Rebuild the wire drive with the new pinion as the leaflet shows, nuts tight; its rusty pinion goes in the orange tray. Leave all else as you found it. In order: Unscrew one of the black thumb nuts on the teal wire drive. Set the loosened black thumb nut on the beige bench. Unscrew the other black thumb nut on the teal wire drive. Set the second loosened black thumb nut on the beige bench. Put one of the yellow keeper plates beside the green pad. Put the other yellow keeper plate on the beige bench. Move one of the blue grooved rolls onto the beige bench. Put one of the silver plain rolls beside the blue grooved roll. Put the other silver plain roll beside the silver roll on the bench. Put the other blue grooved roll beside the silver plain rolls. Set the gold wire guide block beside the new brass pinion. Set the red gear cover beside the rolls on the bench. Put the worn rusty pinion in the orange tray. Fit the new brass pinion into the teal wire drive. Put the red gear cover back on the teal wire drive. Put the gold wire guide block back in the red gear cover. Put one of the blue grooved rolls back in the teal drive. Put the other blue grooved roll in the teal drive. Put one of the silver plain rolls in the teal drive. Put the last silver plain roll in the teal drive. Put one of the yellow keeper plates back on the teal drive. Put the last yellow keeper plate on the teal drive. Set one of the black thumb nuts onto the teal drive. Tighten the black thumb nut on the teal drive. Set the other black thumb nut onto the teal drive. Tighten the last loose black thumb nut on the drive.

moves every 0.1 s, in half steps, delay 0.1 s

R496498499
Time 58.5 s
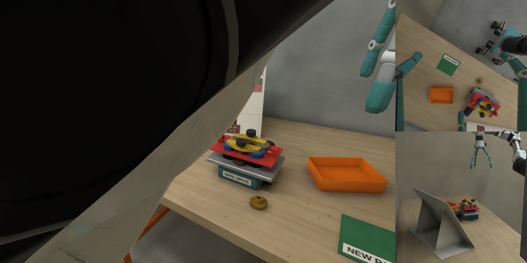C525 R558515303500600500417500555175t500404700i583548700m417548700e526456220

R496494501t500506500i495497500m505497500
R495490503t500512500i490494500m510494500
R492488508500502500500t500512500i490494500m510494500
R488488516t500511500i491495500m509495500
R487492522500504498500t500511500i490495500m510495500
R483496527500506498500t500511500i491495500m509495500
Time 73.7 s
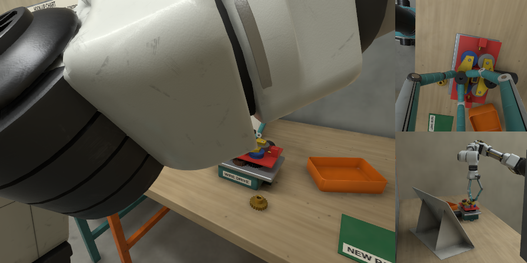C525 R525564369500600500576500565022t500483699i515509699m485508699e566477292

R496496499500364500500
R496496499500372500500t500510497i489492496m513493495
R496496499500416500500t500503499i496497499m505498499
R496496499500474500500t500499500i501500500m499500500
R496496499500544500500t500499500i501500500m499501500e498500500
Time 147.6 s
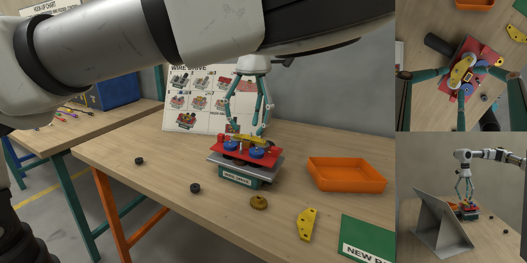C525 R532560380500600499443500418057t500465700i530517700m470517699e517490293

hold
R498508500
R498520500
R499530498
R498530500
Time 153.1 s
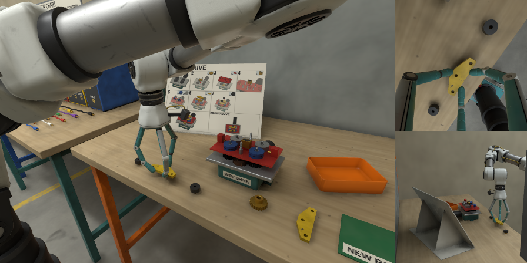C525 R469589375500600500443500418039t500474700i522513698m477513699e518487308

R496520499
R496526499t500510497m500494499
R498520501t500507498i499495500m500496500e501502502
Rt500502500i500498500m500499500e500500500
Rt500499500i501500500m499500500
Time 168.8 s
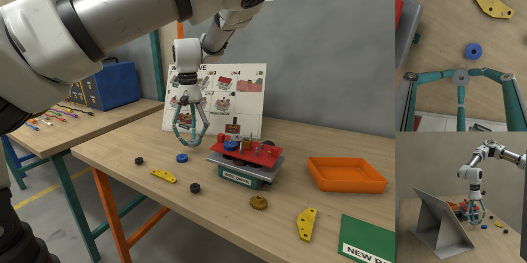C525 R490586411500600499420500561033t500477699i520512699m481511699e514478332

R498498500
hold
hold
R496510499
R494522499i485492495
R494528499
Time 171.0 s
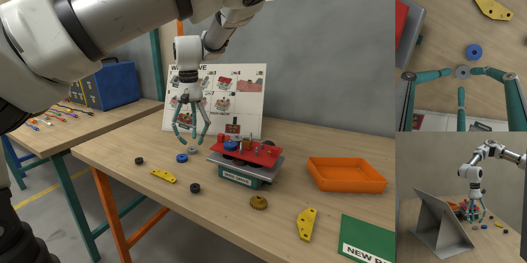C525 R492581409500600500421500561044t500472700i525514700m476514700e514477330

R556408454500508500500e503494418
R573418443498508500500e506508411
R581428437498510500500
R585442434498510500500
R585454434498510500500
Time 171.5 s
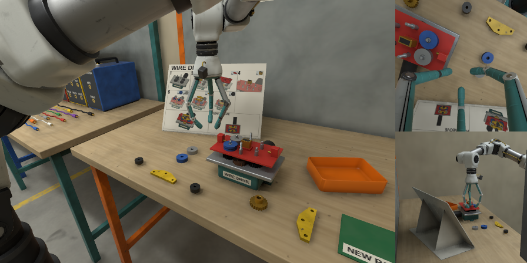C525 R507563398500600500425500566044t500472700i525514700m476514700e515476312

R578472440499508498500
R566488448499508498500e504532449
R546502461e504528466
R528510476498504500500
R512510491
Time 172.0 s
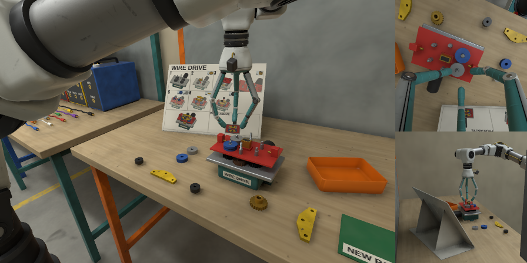C525 R523559386500600500429500570044t500472700i525514700m476514700e515481298

hold
hold
hold
R498510500
R498522500
R499536498
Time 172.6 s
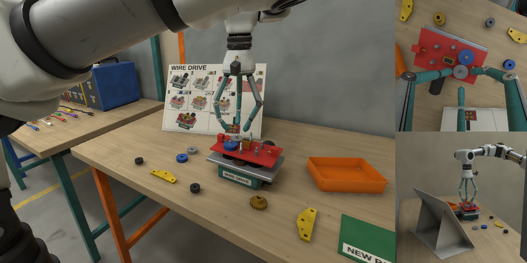C525 R524561386500600499429501571044t500472700i525514700m476514700e515482297

R499538498
R496534499
R496526499t500503500i497499500m502498500
R498514500t500505500i495498500m504497500
R498506500t500505500i496498500m504497500
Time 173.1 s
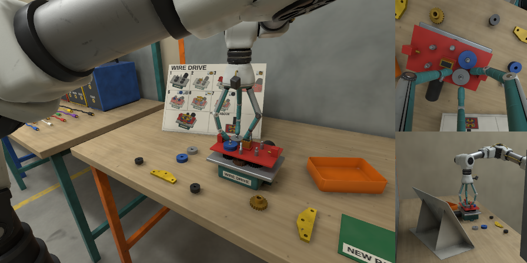C525 R524569385500600499429501571042t500473700i524514700m476514700e516484298

Rt500505500i496497500m504498500
Rt500502499i498498499m502499499
Rt500506498i493496498m507496498
Rt500510497i488493496m512493496
Rt500512496i485492495m514492495
R496496499t500511497
R496488499
R496474499i486491496
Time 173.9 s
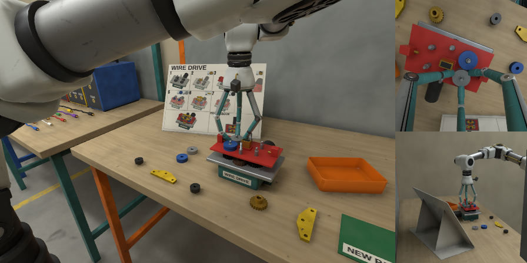C525 R525570385500600499429501571033t500478699i519512699m480512699e516484298

R496458499
R496448501e497496493
R493446503500498500500
R488452506500496500500
R473464518500488500500
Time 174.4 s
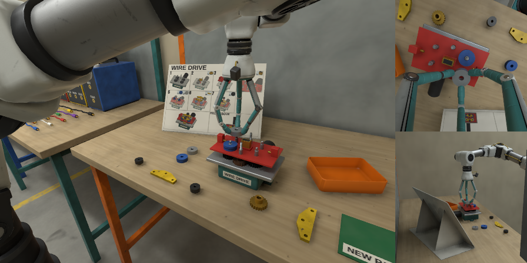C525 R524562386500600500429500571033t500478699i520512700m480512699e515482297

R454482530500480500500
R434502546500472500500
R421516558500468500500
R411524563500464500500e503486568
R406532566500464500500e503492577
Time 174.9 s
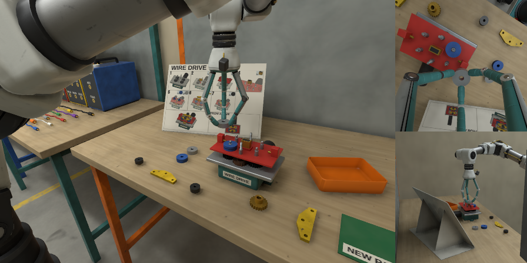C525 R514560393500600500419500558033t500478699i520512700m480512699e514477305

R404540566502464500500e500494580
R404544566502466500500e496496585
R406548566502466500500e494500589
R407550565502468500500e490506594
R412554562502468500500e489510590
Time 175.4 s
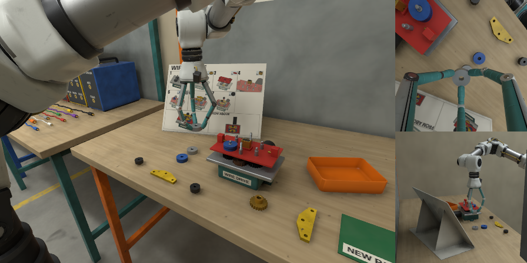C525 R493569408501600499406501533033t500478699i520512700m480512699e513474325

R417554557502470500500e487518589
R431554548502474500500e489520575
R446550539502478500500
R464542524
R476530513
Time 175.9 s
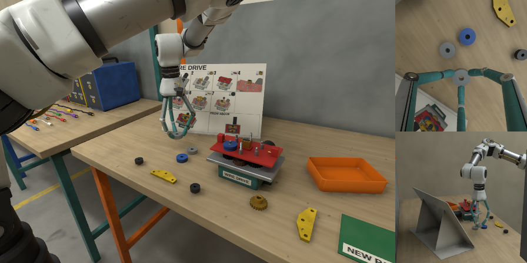C525 R476582421501600500401501512033t500478699i520512700m480512699e509476346

R489518504500498500500t500510498i485492495
hold
hold
hold
R496510499
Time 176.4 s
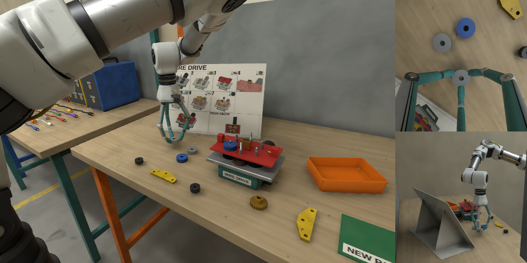C525 R473587422501600500400501509033t500478699i519512699m480512699e509478349

R496522499
R496528499
R496522501t500507498i489493496m510494497
Rt500502499i496498499m503498499
R498502500t500499500i501500500m499500500
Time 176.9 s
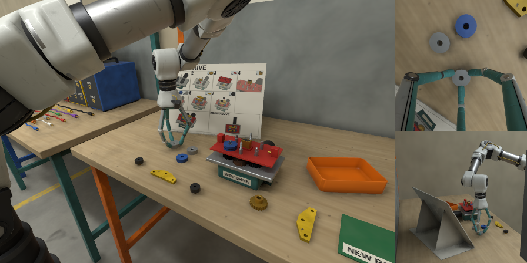C525 R473592422501600500400501509033t500477699i520512699m480512699e509479351

Rt500499500i501501500m499501500
Rt500499500i502501500m499501500
Rt500498500i502501500m498501500
Rt500495500i504502500m496502500
Ri504502500
Rt500497500m498501500
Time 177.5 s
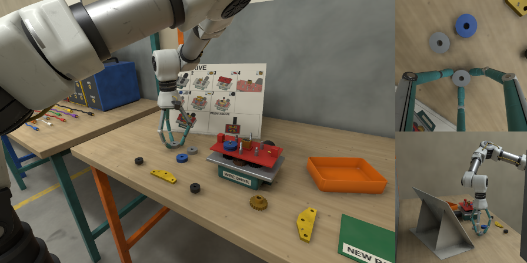C525 R473592422501600500400501509042t500473699i523514700m476514699e509480351

R496492499i501500500
R496482499
R499470496e506496483
R506458491500496500500e509492471
R519448480500488500500e515492452
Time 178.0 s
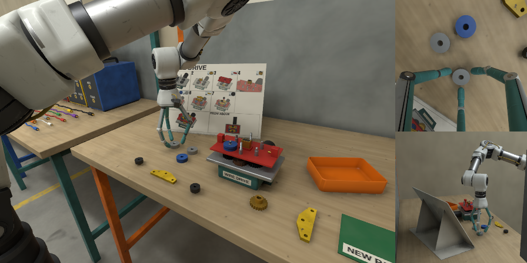C525 R473590422501600500400501509047t500470699i526515700m474515699e509479350

R536440461500480500500
R552434444500474500500
R566432429500470500500
R572434420498466500500e525510383
R577438417498466500500
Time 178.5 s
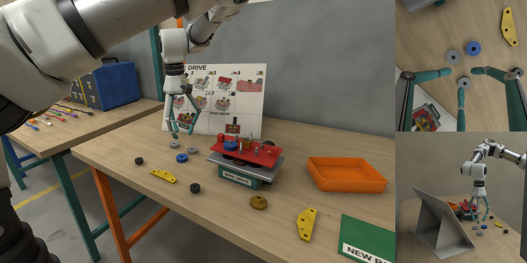C525 R482577413500600501400500493047t500470699i526515700m474515699e513476334

R579440416498466500500
R582444414498466500500
R582448414498466500500
R582454414498466500500e502542396
R577462417499466498500e499548407
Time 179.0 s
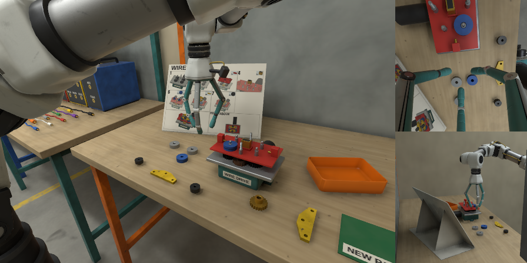C525 R502564394500600501406500467047t500470699i526515700m474515699e516480306

R569474426499470498500
R555486439499476498500
R538500460498484500500
R522508476498490500500
R509508490
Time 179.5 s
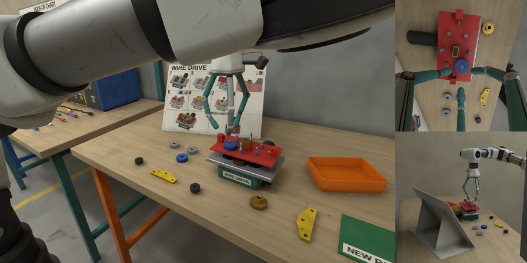C525 R517559379500600501415500447047t500470699i526515700m474515699e515489289

hold
hold
hold
R496510501
R498524500
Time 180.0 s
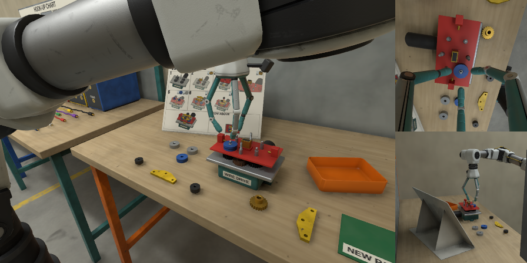C525 R519560377500600500416500445047t500470699i526515700m474515699e515490288

R498536500
R498540500
R496536499
R496528499t500502500i497498500m502499500
R498516500t500505500i495497500m504498500
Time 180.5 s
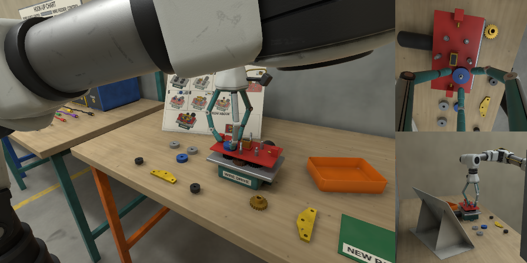C525 R519569377500600500416500445047t500470699i526515700m474515699e516492288

Rm504498500
Rt500504500i495497500m504498500
Rt500504500i495497500m504498500
Rt500505500i499500500m504498500
Rt500502499i496497498m503498499
Rt500506498i490494496m508495497
Rt500507498i488492496m510494497
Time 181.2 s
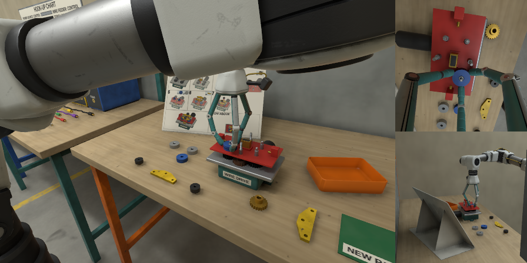C525 R519570377500600500416500445035t500477700i521513700m479512700e516492288

R496488499i489494497
R496474499t500507498i490494497
R496458501
R496448501e499496498
R493446503500502500500
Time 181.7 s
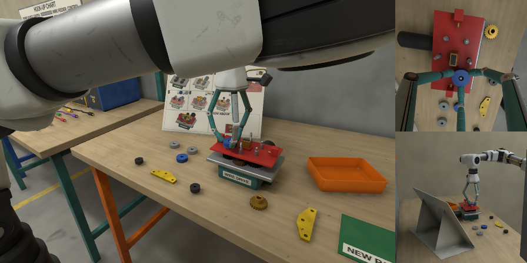C525 R519567377500600500416500446034t500477699i520512699m480511699e516492288

R488452506500504500500t500509497i488492496m512494496
R472466516500510500500i487492496m513493496
R452482528498516500500t500510497i486491495m514493495
R431500541498520500500
R416514552500524500500e506474555
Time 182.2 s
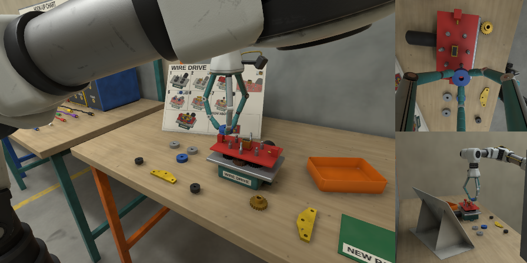C525 R515558380500600500413500450033t500477698i520512699m480512699e515488291

R405528556500526500500e506476563
R402534559502526500500e504474573
R400540561502526500500e499470582
R400544561502526500500e498476590
R402548559500526500500e496482598
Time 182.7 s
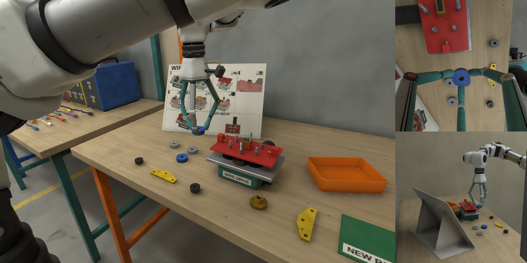C525 R494565393501600500405500468033t500477698i520511699m480512699e516479308

R404550558500524500500
R409554557502524500500
R412556551502522500500
R426554542501520502500e487508583
R443548534501516502500e491516566
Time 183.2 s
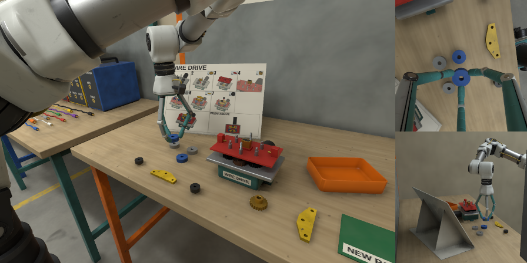C525 R473578406501600499401501487033t500477698i520511699m480512699e512474333

R462540522502510500500e496518544
R476532513
R486518505502502500500
hold
hold
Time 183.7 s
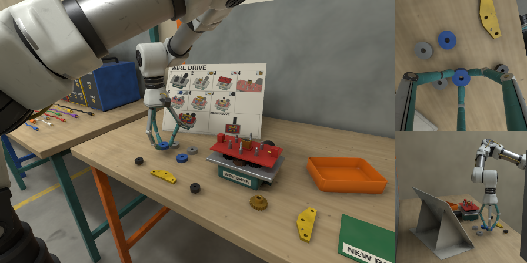C525 R464587411500600500400500495033t500477698i520511699m480512699e510476345

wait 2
R498498500
hold
R500498500
hold
R498498500
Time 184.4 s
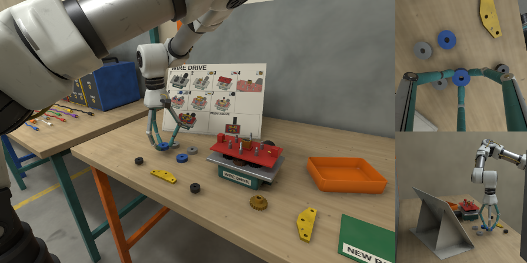C525 R465587411500600500400500495033t500477698i520511699m480512699e510477344

hold
Ri485492496m513492496
R496498499
R496510499
R495522497
R497526497
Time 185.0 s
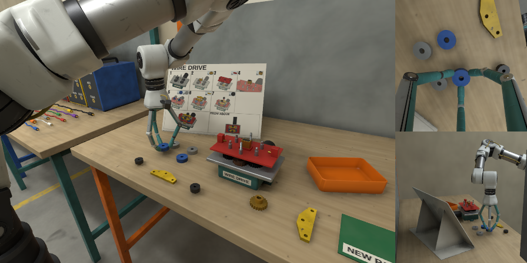C525 R465589411500600500400500495033t500477698i519512700m480511699e510477345

R496522499t500507499i489494497m511494497
Rt500502500i496498499m504498499
Rt500499500i501500500m499500500
R498496500i501501500m499501500
Rt500499500i501501500m498501500
Rt500498500i502501500m498501500
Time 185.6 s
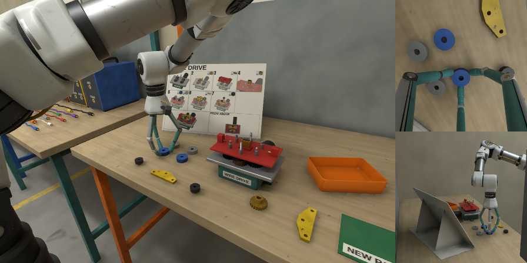C525 R464592411500600500400500495037t500475699i521513700m478512699e510478346

Rt500496500i503502500m497502500
Rt500497500i504502500
Rt500498500
Rm499501500
R496488499t500499500
R498474500t500502500i497498499m503499500
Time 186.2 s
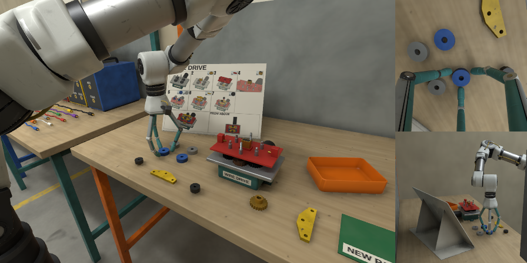C525 R464592411500600500400500495046t500471699i526515700m475514699e510478346

R503458497500502500500t500507501i495497500m506497500
R510446492500506500500t500509501m504498500e507486463
R529434482500512500500t500504500i496497500m504497500e509486445
R548426470500518500500t500501500i499499500m500499500e514488421
R572424457500524500500t500505498i494496498m506496498e517494399
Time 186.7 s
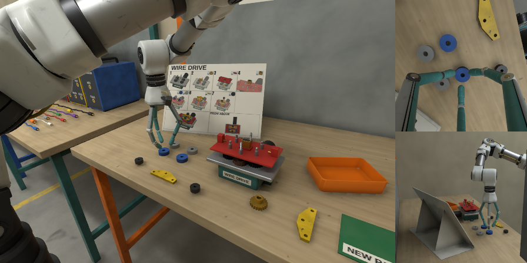C525 R467583409500600500400500498033t500479700i520512700m480512699e511475340

R586428448498528500500t500502500i498499500m502499500e518500389
R598436443498530500500t500502499i497498499m503499499e514508386
R602444442498530500500t500505499i493496498m507496498e511518392
R604450440499530498500t500499501i500500501m500500501e510528397
R604454440499530498500t500497501i502501501
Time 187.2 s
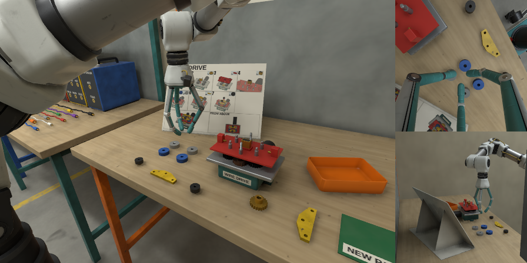C525 R487568398500600500402500520021t500483698i515509698m485508698e514475316

R606458441499530498500
R607464439498530500500
R607470439499532498500
R604478440499530498500e499540436
R595488446499528498500
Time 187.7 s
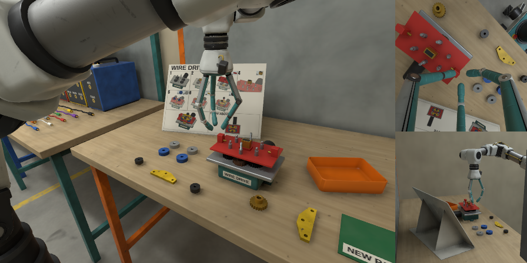C525 R512559385500600500410500543026t500480699i517510699m483509700e515482295

R580496455498524500500
R555508468499516498500
R532514479500510498500
R514512491
hold
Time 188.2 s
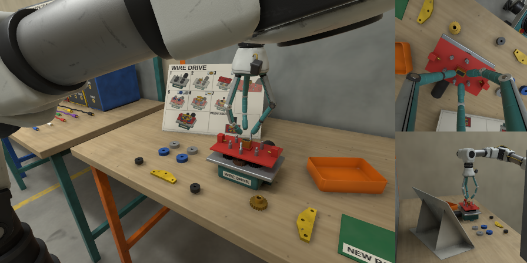C525 R530560375500600500418500557026t500480699i517510699m483509700e514488287

R498498500
hold
hold
hold
R496508501
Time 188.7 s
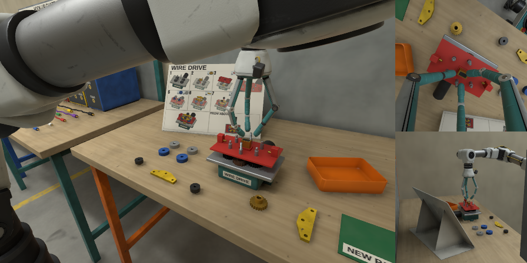C525 R530560375500600500418500558026t500480699i517510699m483509700e514489287

R496518501
R498528500
R498530500
R498526500
R498520500t500502500i498499500m503499500
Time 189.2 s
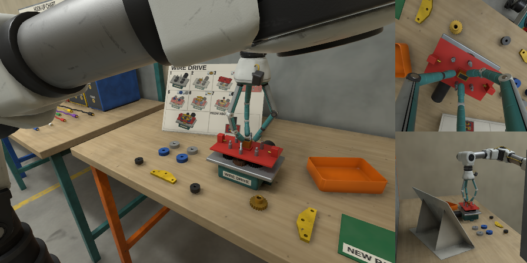C525 R530565375500600500418500558026t500480699i517510699m483509700e515489287

R498512500t500504500i496498500m505497500
Rt500504500
Rt500504500i496498500m505497500
Rt500504500i496498500m505497500
Rt500504500i501500500m501500499
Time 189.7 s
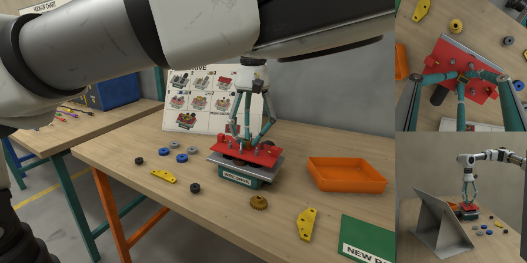C525 R531568375500600500418500558017t500485699i513508699m488507700e515490287

Rt500501500
R496498499t500503499i494497498m508496497
Rt500507497i488493496m513492496
Ri489494496m512493496
hold
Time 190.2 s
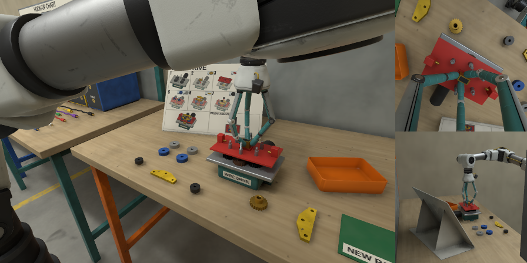C525 R530568375500600500418500558012t500488699i512506699m489505699e515490287

R496496499m512495496
Ri489496497
hold
Rt500506498i489495496
Ri488495496m513495496
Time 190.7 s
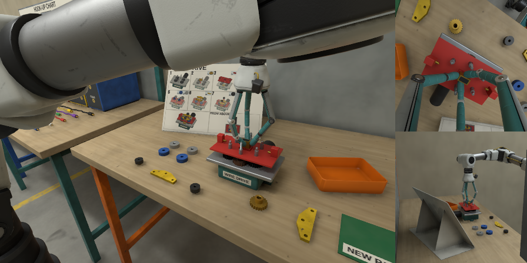C525 R530568375500600500418500558011t500489699i512506699m490505699e515490287

R496498499t500507498
R496492499m514494495
R496482499i487495496
R496466499i487494495
R496450499i486494495
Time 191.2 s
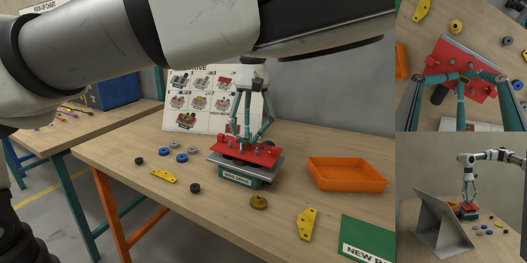C525 R530567375500600500418500558011t500489699i512506699m490505700e515490287

R495444497e498494500
R493446494t500508497i485494494m516493494e499498498
R482458479
R470470460
R455488438
